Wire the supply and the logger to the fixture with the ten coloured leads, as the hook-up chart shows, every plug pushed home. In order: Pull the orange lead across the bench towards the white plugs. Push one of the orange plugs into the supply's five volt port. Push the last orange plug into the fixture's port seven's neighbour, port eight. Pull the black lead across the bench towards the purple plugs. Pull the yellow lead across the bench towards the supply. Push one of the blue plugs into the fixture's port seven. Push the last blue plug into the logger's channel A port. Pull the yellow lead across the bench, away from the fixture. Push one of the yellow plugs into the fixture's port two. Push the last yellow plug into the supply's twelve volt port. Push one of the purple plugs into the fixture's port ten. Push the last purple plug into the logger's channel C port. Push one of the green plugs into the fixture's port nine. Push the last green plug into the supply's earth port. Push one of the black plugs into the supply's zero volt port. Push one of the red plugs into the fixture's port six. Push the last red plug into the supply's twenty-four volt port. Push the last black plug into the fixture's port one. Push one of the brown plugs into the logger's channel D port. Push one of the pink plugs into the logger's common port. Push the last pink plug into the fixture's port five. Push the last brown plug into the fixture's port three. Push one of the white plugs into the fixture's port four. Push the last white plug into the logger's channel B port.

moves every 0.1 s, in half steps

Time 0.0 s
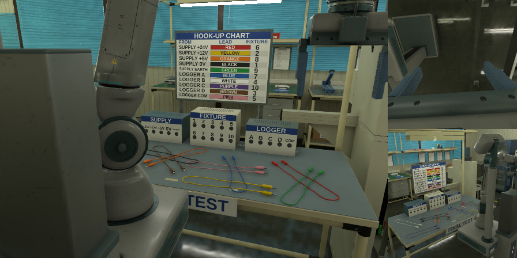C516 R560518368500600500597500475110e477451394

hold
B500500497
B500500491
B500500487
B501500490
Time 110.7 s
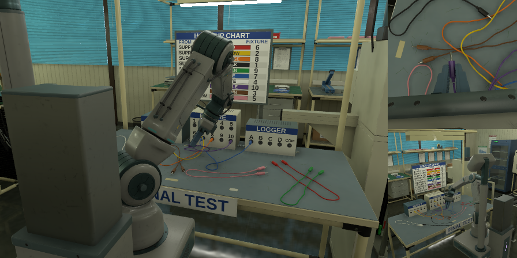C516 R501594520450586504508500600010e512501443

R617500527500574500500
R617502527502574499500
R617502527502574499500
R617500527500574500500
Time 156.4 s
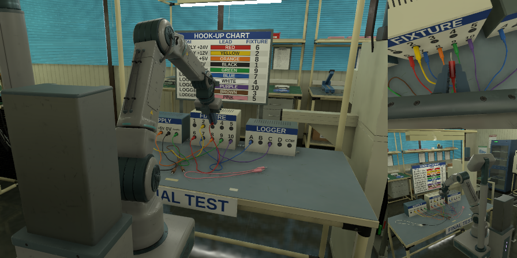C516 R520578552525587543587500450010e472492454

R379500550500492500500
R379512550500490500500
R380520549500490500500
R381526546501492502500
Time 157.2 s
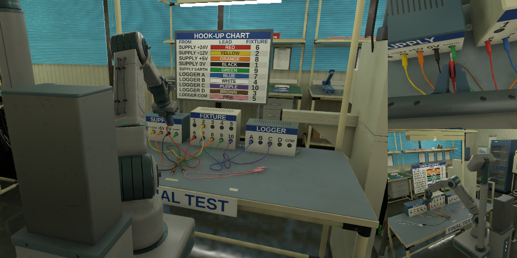C516 R470587573519587546592500461010e452500465

R381526546500492500500
R381528546500492500500
R382528548501490502500
R388532547501490502500
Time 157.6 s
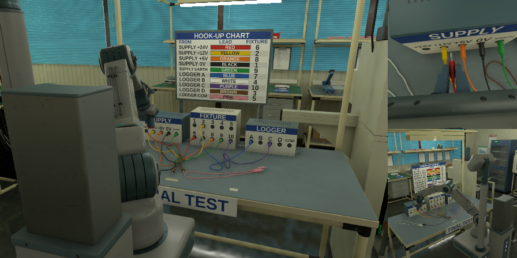C516 R446592583516587547594500467010e441509472

R402538543501492502500
R437548532
R474550520502498499500
R498532508
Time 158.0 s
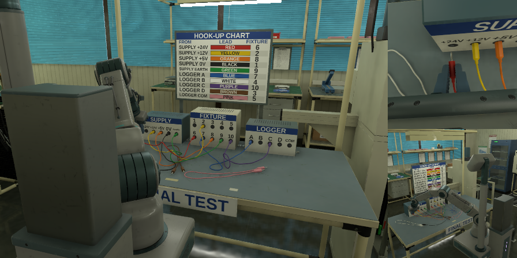C516 R435602589515587548595500470010e434519479

hold
hold
hold
hold
R505500504
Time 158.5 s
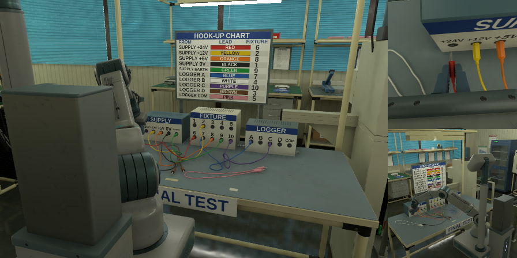C516 R435602589515586548595500470010e434520479

R507498508
R507500508498500501500
R506498506
R507498512
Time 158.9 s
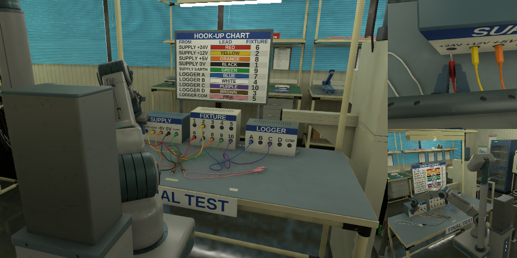C516 R436602591515587547595500470010e435521480

R507500519
R509502523
R510500524
R511498526
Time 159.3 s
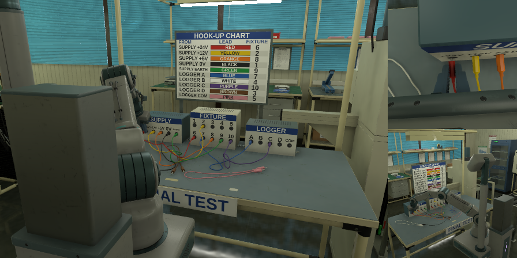C516 R438602595515587547595500470010e437524483

R509500527
R509500523
R506500515
R503500505
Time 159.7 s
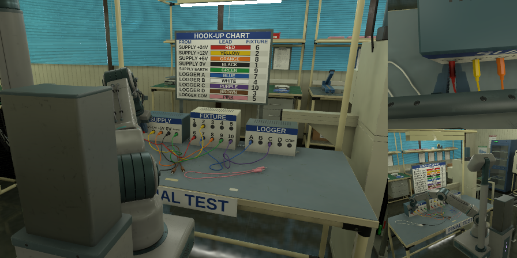C516 R438602596515588546595500470010e438527485

R500500496
R501500495504500500500
R501498495
R501498495
hold
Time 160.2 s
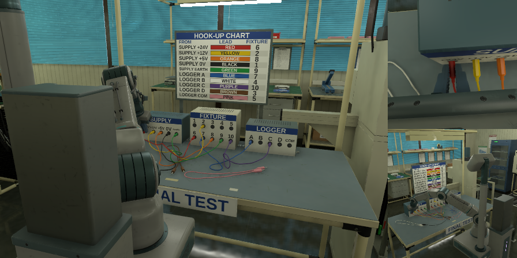C516 R438602596514587548595501470010e437525484

R501498495499502498518
hold
hold
hold
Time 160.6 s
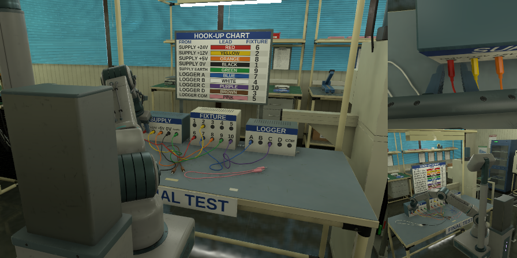C516 R438602595515587547595500469028e437525484

R496498498
R493478483
R488458463500496500500
R480454430500486500500
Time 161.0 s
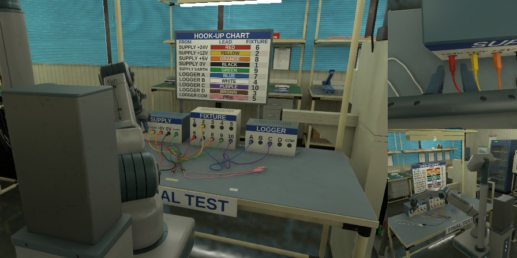C516 R437598592515587548595500470028e436520480

R478468402500474500500
R473488382500464500500
R471502371500458500500
R469510368498454501500
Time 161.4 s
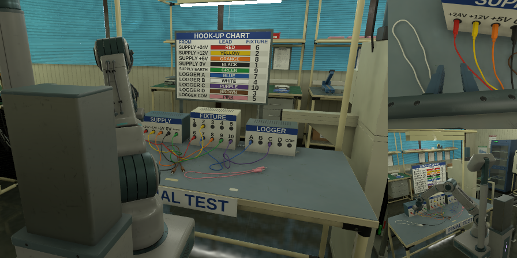C516 R431594569504586550600500493028e440501464

R469510368498452501500
R470510369500452500500
R471514375499456498500
R478528406497468499500
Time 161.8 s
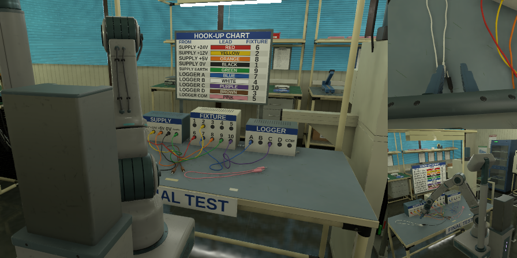C516 R425596542487586549597500526028e451489449

R487540445498480501500
R494532478498490501500
hold
hold
